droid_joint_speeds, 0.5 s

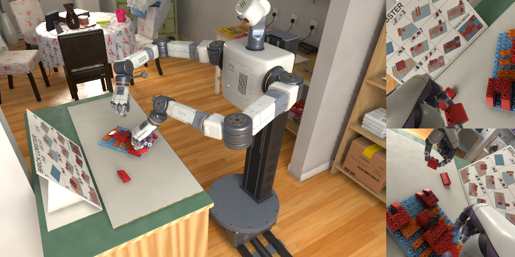R joints 76 66 -76 98 98 -57 -22, 562 -286 126, 0 0 -100, 64 77 0, 21, tips 17 22 107, 17 72 108, 6 44 74, -10 40 66, -21 39 60. L joints 86 17 -92 92 53 -70 67, 596 -42 107, 0 0 -100, -96 27 0, 14, tips 15 -27 124, 16 -68 125, 6 -44 64, -10 -41 57, -22 -41 51. Torso joints 663. Base. Camera 946 871 888, -45 -68 -58, -83 56 -1

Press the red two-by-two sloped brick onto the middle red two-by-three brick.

[0.00, 0.01, 0.00, 0.00, 0.01, 0.00, -0.01, 0.78, 0.000, 0.000, 0.000, 0.000, 0.000, 0.000, 0.000, 0.000, 0.000, 0.000, 0.000, 0.000, 0.000, 0.000, 0.000, 0.00, -0.01, 0.00, -0.01, 0.00, -0.01, 0.00, 1.00, 0.000, 0.000, 0.000, 0.000, 0.000, 0.000, 0.000, -0.002, -0.002, -0.001, -0.002, -0.002, -0.001, -0.003, 0.000, 0.000, 0.000, 0.000, -0.058]
